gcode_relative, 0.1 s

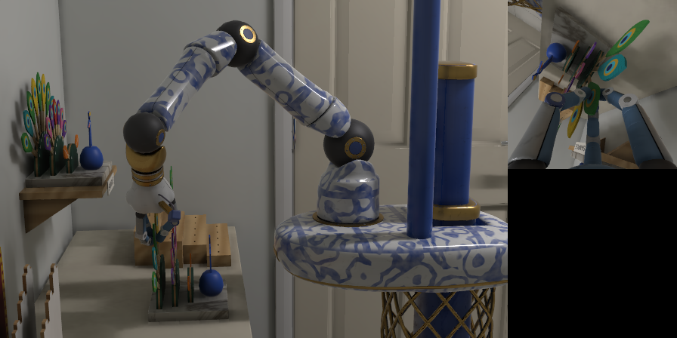R 486 166 962, -1 -43 -90, 100 4 -3, 4, tips 0 -11 147, 7 7 146, -8 6 146. Base. Camera 385 1615 1394, -7 -98 -20, -100 7 -1

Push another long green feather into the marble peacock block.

G91 G1 X-0.2 Y7.7 Z12.3 A0.0 B0.0 C0.0 S13.8
M100 (thumb) 0.0 -8.7 0.1
M100 (index) 7.3 1.9 0.9
M100 (middle) -6.3 2.9 0.9
